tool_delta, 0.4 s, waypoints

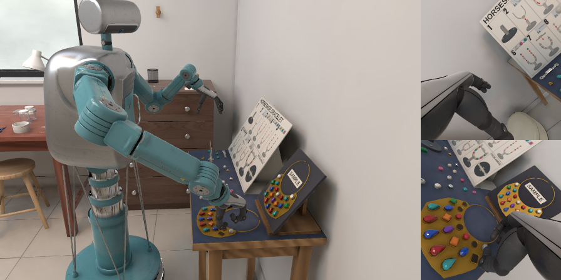R 69 558 742, 0 100 0, 84 0 55, 11, tips 18 28 107, 18 65 108, 6 44 74. L 1 423 1495, 0 100 0, -100 0 -8, 96, tips 15 12 123, 21 -106 124, 4 -106 125. Base. Camera 581, 1 36 93, 100 -2 0

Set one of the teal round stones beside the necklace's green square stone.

R639477481501500484497t500502500i500498500m500500500 L500500500
